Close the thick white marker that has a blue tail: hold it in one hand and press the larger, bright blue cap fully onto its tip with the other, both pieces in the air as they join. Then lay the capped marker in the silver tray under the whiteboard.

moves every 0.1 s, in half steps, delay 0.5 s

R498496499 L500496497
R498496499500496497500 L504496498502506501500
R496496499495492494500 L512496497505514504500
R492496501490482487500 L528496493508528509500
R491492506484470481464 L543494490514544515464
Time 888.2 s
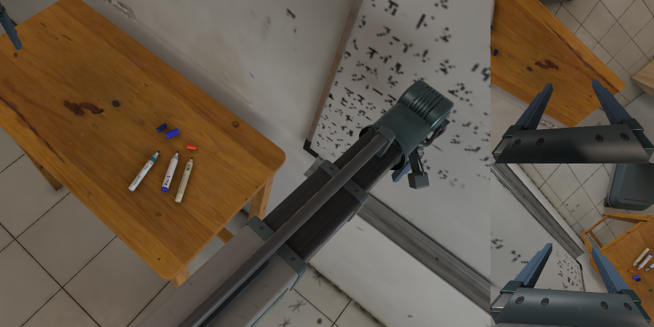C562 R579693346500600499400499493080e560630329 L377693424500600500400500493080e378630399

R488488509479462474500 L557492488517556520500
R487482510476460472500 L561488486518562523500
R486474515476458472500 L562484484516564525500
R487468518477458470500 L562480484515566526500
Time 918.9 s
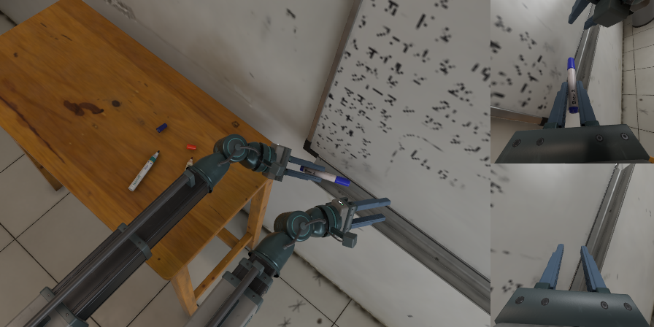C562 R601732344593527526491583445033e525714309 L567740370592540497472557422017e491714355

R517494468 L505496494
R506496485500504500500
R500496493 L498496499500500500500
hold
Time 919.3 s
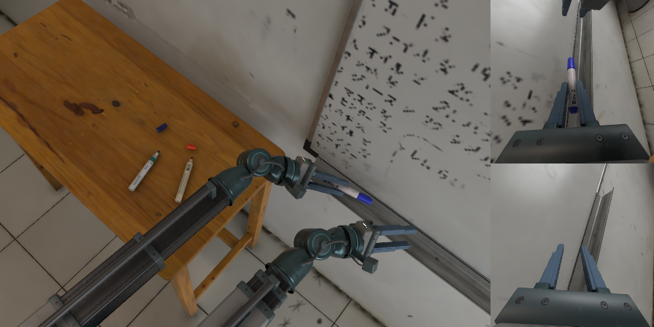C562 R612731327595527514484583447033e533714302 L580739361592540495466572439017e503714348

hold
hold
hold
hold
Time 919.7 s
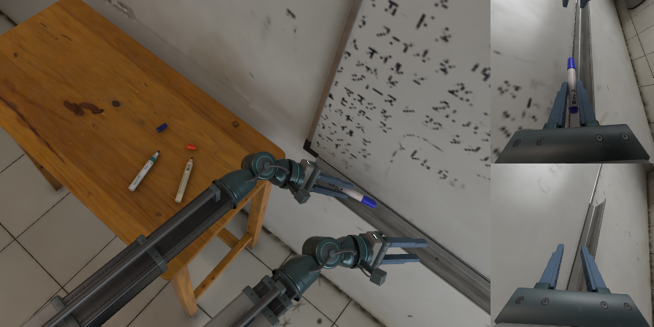C562 R615731321596527509481583448033e536714299 L581739360592540495465574442017e505714347

R497496500
R496496502
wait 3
L502502501498500503500
L505510506492500507500
L510522513485500514500
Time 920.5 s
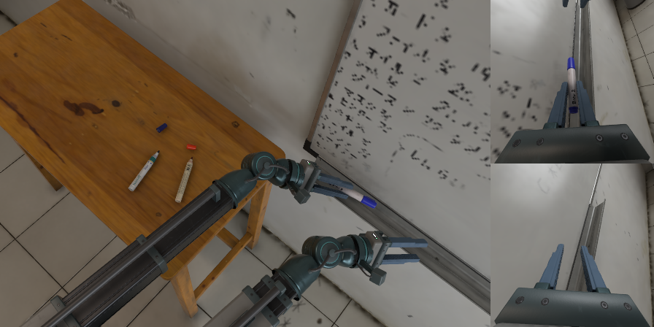C562 R615731321596527509481583448033e536714299 L581739360592540495465573442017e505714347

L511532516478498519500
L509532512473498522500
L505528506470498523500
L502524504470498520500
L499518502472498517500
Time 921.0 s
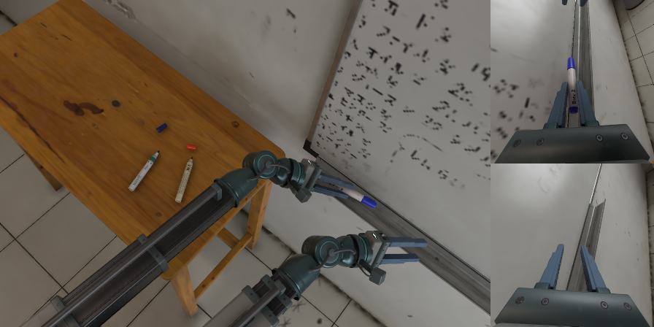C562 R615731321596527509481583448033e536714299 L582741361591542494463571440017e506714348

L497510500480500513500
L497504498487500508500
L497500498494500505500
hold
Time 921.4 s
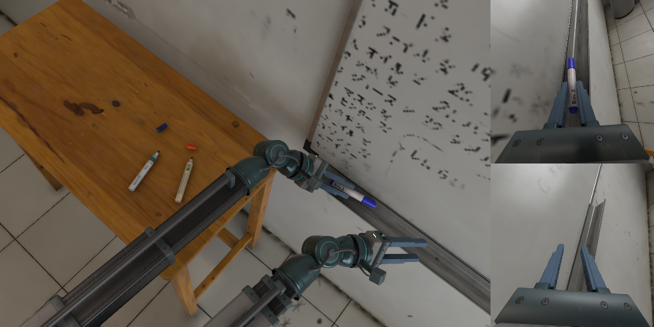C562 R615731321596527509481583448033e536714299 L584748364584553486455552428017e513714356

L498496499500500500500
hold
hold
hold
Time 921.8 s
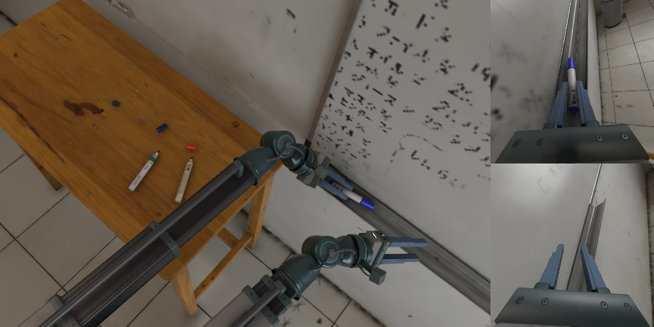C562 R615731321596527509481583448033e536714299 L584751364578559478451535420017e516714361

L500496497500500500510
L500496497500500500508
hold
hold
L498496499
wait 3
L498494493501502498500
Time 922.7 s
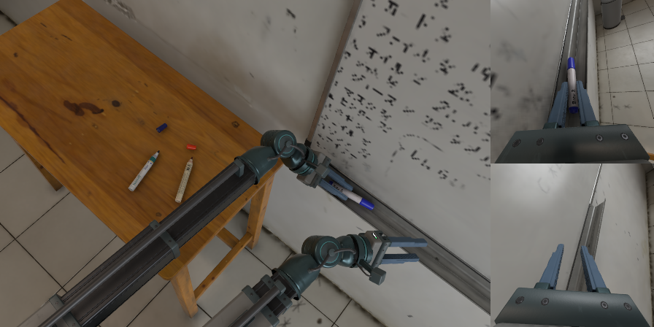C562 R615731321596527509481583448033e536714299 L584751364578559477451534420017e517714361

L497486490502502494500
L496478489503500490500
L494476491511500486500
L495474494519502484500
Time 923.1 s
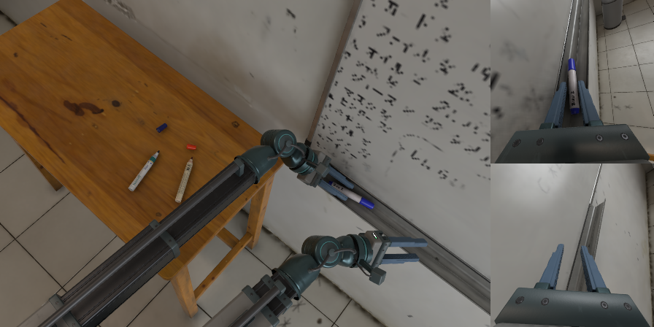C562 R615731321596527509481583448033e536714299 L584751364578558478451534420023e517714362

L496476495528502483500
L495478494532500484500
L492478491535500486500
L485478486535500486500
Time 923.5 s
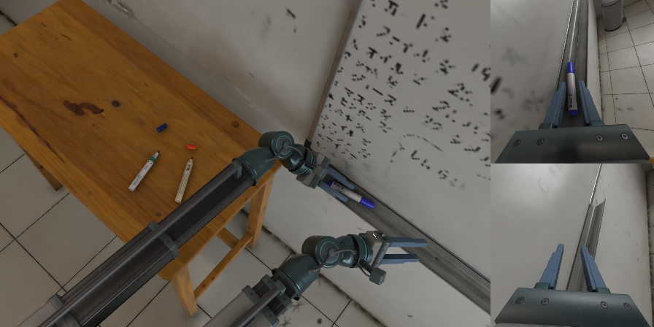C562 R615731321596527509481583448033e536714299 L584749363580555478453537420025e515714360

L473476472532500487500
L461474456528500486536
L450472443524500488500
L445474436521500488500
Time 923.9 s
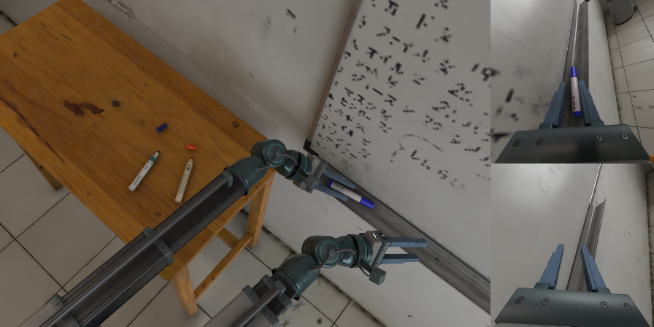C562 R615731321596527509481583448033e536714299 L583745362586549487457557429025e510714353

L454478448514502491500
L468484463509502494500
R498496499 L483490482505500496500
hold
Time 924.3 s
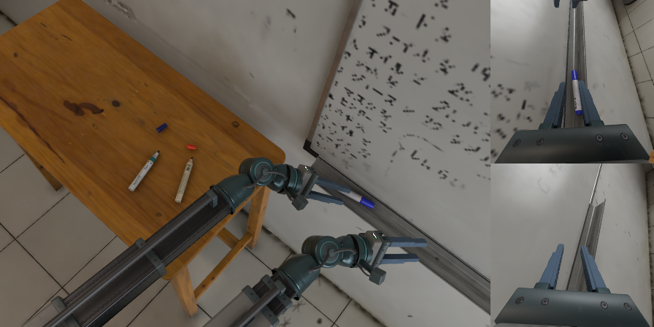C562 R615731321596527509481583448033e536714299 L578741356591542498464576445025e502714341

hold
hold
hold
hold
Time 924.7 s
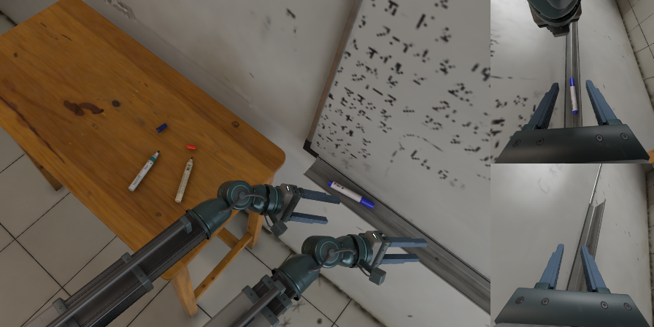C562 R615731321596527509482583448033e536714299 L569737346593536502469584455060e491714329

hold
hold
hold
hold
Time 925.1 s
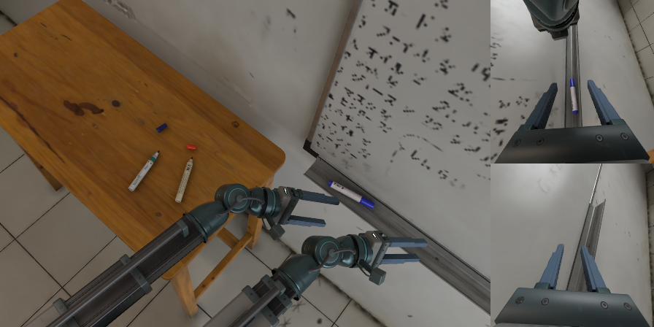C562 R615731321596527509482583448033e536714299 L568736345594535502469584456061e490714328

hold
hold
hold
hold
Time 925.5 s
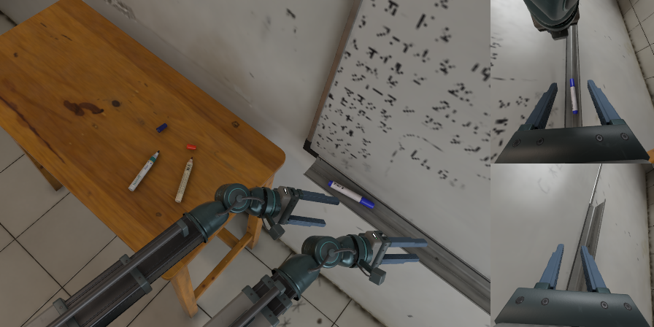C562 R615731321596527509482583448033e536714299 L568736345594535502469584456061e490714328

hold
hold
hold
hold
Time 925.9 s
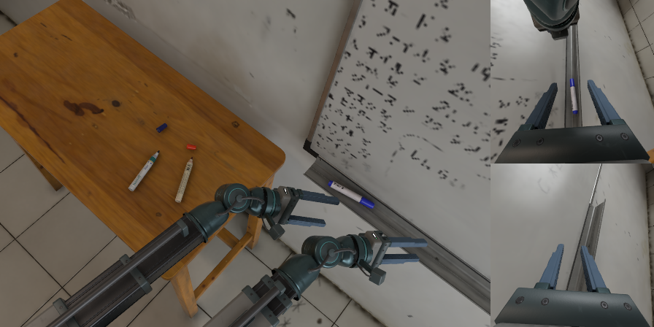C562 R615731321596527509482583448033e536714299 L568736345594535502469584456061e490714328

done
